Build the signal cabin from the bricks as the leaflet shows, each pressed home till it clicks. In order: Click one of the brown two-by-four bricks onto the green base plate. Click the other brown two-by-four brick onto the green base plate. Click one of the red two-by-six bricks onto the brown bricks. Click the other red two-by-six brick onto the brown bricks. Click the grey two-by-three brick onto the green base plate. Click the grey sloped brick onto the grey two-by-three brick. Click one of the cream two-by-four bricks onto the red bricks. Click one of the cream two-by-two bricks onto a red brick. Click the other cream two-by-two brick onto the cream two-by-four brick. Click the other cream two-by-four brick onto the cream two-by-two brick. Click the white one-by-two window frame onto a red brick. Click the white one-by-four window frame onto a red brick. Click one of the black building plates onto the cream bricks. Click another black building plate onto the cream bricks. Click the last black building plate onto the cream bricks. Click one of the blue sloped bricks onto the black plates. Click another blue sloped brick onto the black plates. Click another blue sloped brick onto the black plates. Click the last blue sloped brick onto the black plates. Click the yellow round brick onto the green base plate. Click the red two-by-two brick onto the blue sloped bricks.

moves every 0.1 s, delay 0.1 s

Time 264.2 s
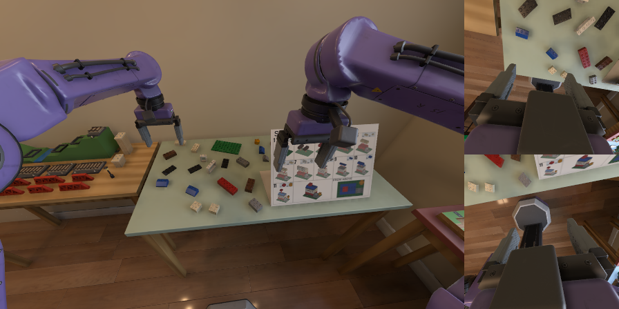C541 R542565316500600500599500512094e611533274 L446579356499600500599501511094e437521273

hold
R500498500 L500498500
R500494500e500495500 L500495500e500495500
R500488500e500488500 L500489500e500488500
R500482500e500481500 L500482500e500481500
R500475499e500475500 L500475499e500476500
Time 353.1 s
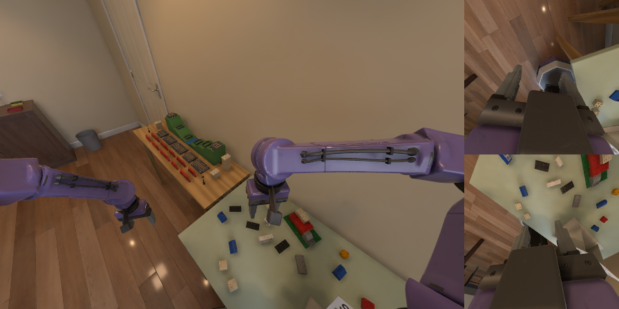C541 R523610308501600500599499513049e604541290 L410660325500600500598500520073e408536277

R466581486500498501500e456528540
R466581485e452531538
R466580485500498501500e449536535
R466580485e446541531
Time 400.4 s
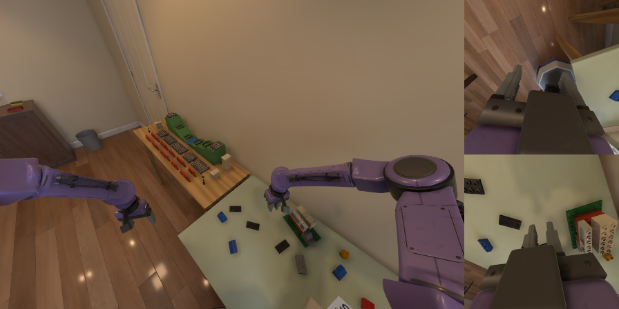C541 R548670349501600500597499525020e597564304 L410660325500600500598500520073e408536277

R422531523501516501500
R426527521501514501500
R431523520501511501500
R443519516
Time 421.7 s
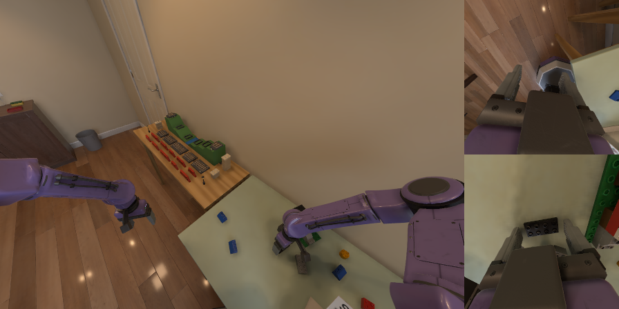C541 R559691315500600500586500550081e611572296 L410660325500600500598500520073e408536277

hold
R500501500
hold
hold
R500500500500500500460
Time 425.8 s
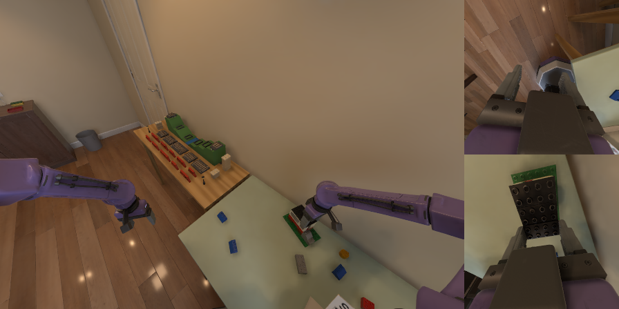C541 R589671334500600500591500541063e627568277 L411660326500600500598500520073e408536278

R501513500
R501509500
R501506500
R501503500
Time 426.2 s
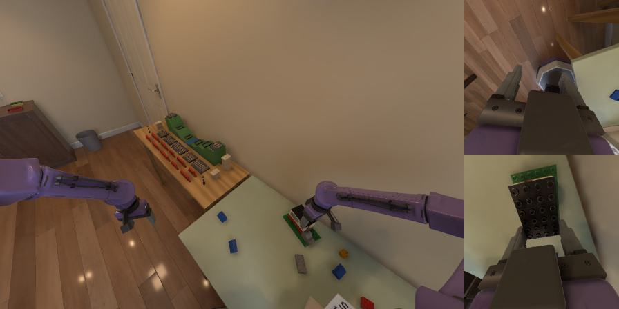C541 R589672334501600501591499541063e627568278 L411660326500600500598500520073e409536278

R501502500
hold
hold
hold
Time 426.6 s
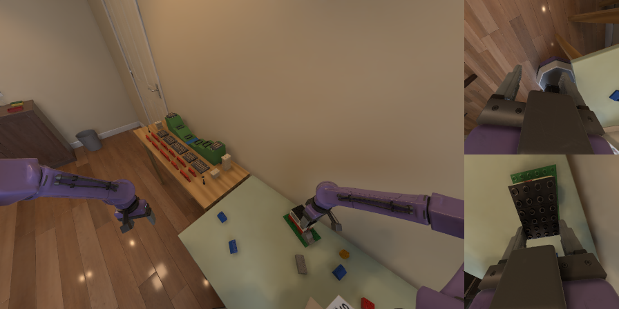C541 R589672333501600500591499541063e627567277 L410660325500600500598500520073e408536277

hold
R500500500500500500500
hold
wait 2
R500500500500500500510
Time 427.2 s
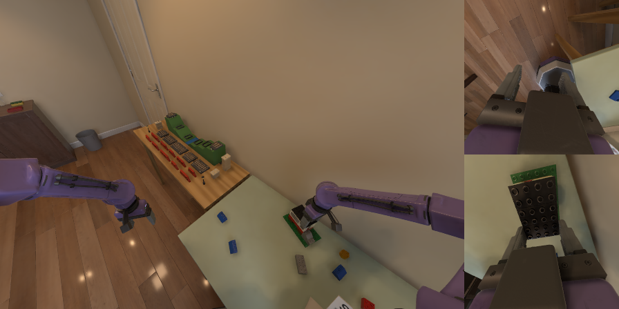C541 R589672333501600500591499541063e627567276 L410660325500600500598500520073e408536277

R500500500500500500505
hold
hold
hold
R499493500500499501500
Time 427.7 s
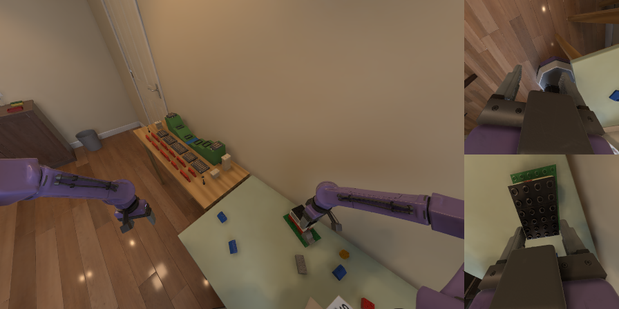C541 R589672333501600500591499541068e627567276 L410660325500600500598500520073e408536277

R496483500500497501500
R482477501500491501500
R464476503500483500500
R443481506500474500500e475481533
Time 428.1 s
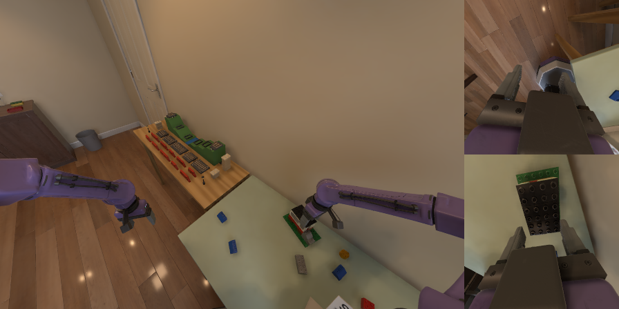C541 R586667333500600501589500546068e627567275 L410660325500600500598500520073e408536277

R428488509500467499500e464482546
R419495509499461499500e454487553
R416500509500458500500e449494553
R417506508500456501500e447499549
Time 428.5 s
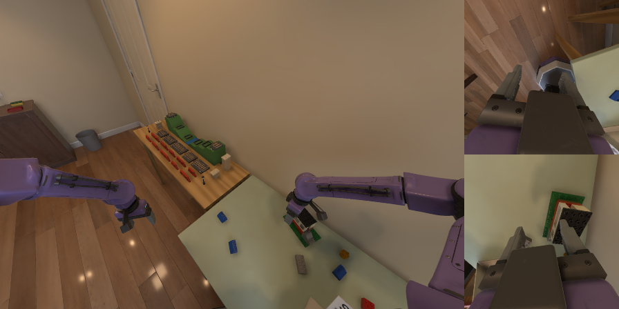C541 R569663336501600500572499569068e618561287 L410660325500600500598500520073e408536277

R418511508500455501500e446507545
R421518508500455501500e443516542
R423524509500455501500e442524538
R424528511500455501500e441530533
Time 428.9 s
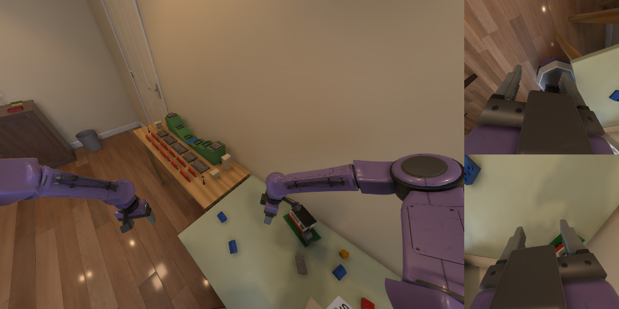C541 R540666338501600500526500596068e601561302 L410660325499600500598500520073e408536277

R424528513500455501500e439534528
R422527515500456501500e435538523
R420525516501457500500e432538517
R423522516501461500500e433539510
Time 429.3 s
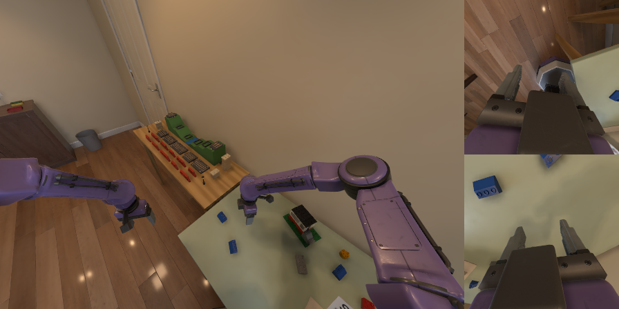C541 R517675342500600499479501598068e582571311 L410660325499600500598500520073e408536277

R428519515501465501500
R441515513501473501500
R454511510501480501500
R471507507501488501500
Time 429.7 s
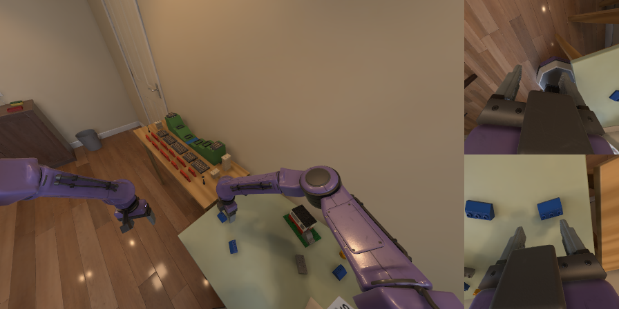C541 R495681346500600499445501584068e562582314 L411660325500600500598500520073e408536277

hold
hold
hold
R500500501
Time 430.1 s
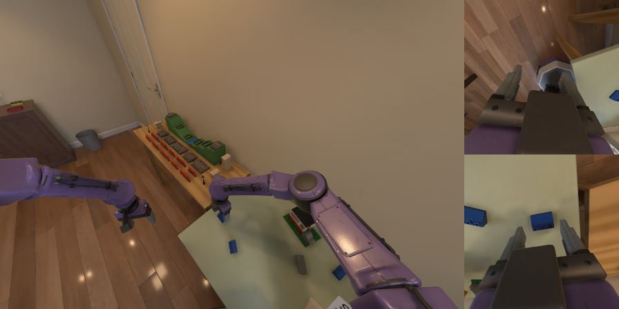C541 R490682348500600500439500579068e555586313 L410660325500600500598500520073e408536277

hold
R500501501500500500497
R500508501
R500517501
R501523501
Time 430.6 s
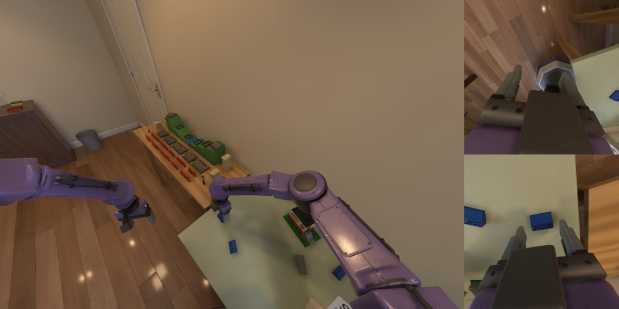C541 R490683348499600500439500579065e554587313 L410660325500600500598500520073e408536277

R500523500
R500517500
hold
hold
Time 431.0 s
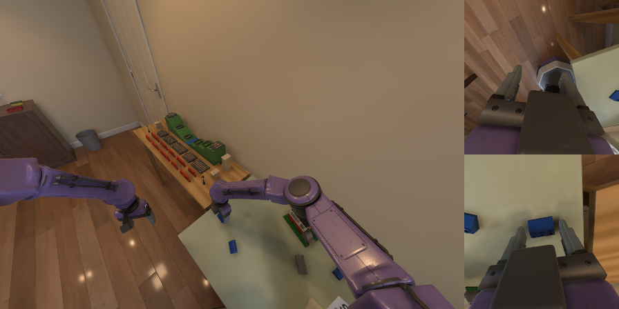C541 R490689348500600500439500579065e552591312 L410660325500600500598500520073e408536277

hold
hold
R500500500500500499460
R500500500500500499460
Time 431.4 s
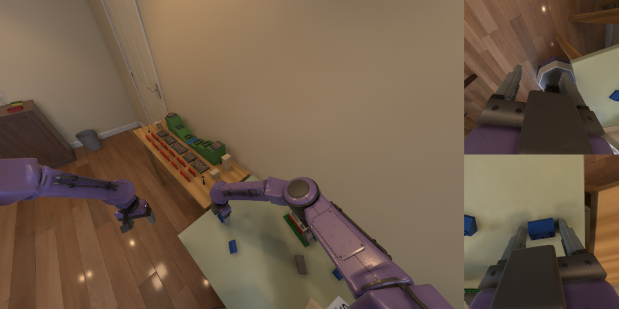C541 R490690348500600500439500579065e552592311 L410660325500600500598500520073e408536277

R500500500500500500460
R500500500500500500490
R502497500500501500490
R506489500500504500490e510493503
R514480499500511500500
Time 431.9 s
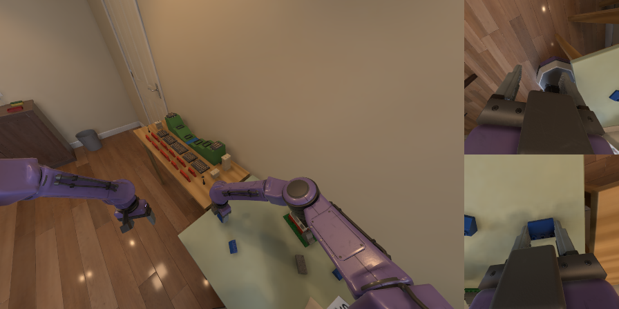C541 R490690348500600500439500579046e551591311 L410660325500600500598500520073e408536277

R526473497500522500500
R537470495500533500500
R544470495500540500500e542462504
R545470494499544500500e543464500
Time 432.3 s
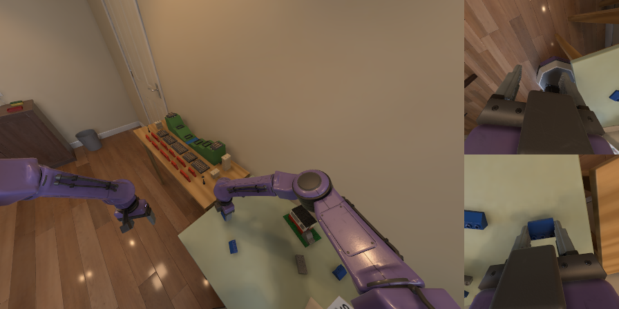C541 R496683348500600501455499589046e559584313 L410660325500600500598500520073e408536277

R545472495499546500500
R543473495499546500500
R542475495499546500500
R540475496500546500500e531469491
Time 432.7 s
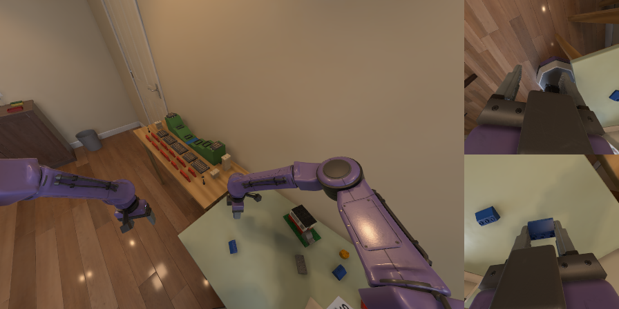C541 R510675346500600501501499600046e572573313 L410660325500600500598500520073e408536277

R540477496500546500500
R539478497500547500500
R540479497499546500500
R540481498499546500500e526476486
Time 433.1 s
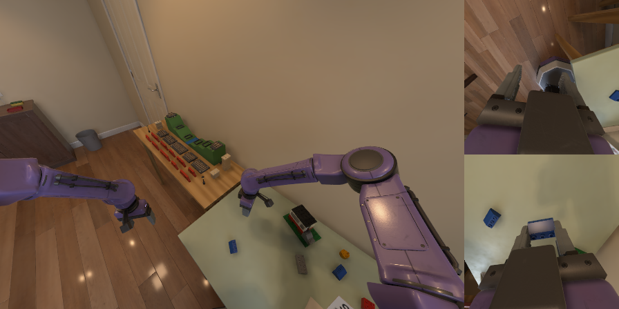C541 R522667345500600501548499588046e581563310 L410659325500600500598500520073e408536277

R540483498499546500500e526478485
R541485499500546500500e525480484
R541488499500546500500e523481484
R542490500500546500500e521483484
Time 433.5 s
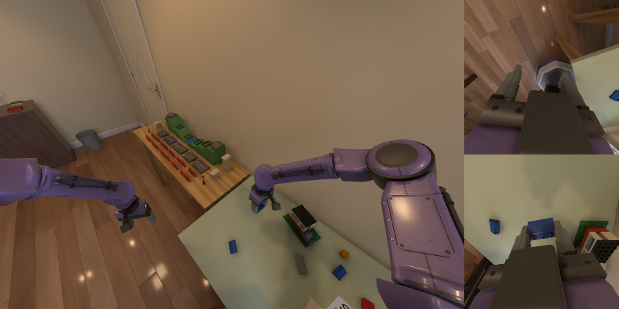C541 R535661345500600500584500554046e589556306 L410660325500600500598500520073e408536277

R542493500500546500500e520485484
R543496501500545500500
R544499501500545500500
R546501501500545500500
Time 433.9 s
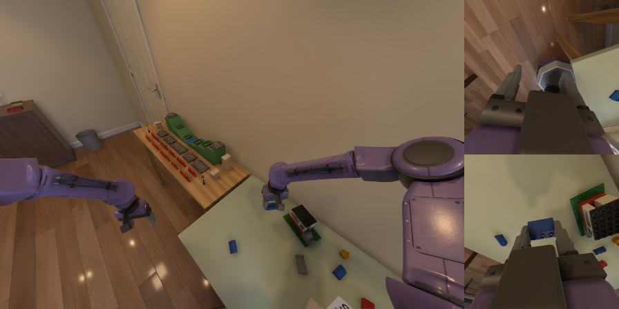C541 R548659345500600500600500507046e596551301 L410660325500600500598500520073e408536277

R546503502500546500500e516494487
R547505502500546500500
R548507502500546500500
R551509502500545500500
